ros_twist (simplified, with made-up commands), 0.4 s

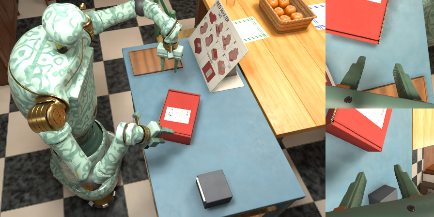R 513 -180 178, 63 39 -67, 58 34 74, 50. L 499 175 200, -2 -14 -99, -99 16 0, 50. Base. Camera 558 -774 1213, -6 58 -82, 100 9 -1

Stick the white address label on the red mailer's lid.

right_twist: {linear: {x: 0.000, y: 0.000, z: 0.000}, angular: {x: 0.00, y: 0.00, z: 0.00}}
right_gripper: {position: 0.050}
left_twist: {linear: {x: 0.000, y: 0.005, z: 0.001}, angular: {x: 0.00, y: 0.00, z: 0.00}}
left_gripper: {position: 0.050}
cmd_vel: {linear: {x: 0.000, y: 0.000}, angular: {z: 0.000}}
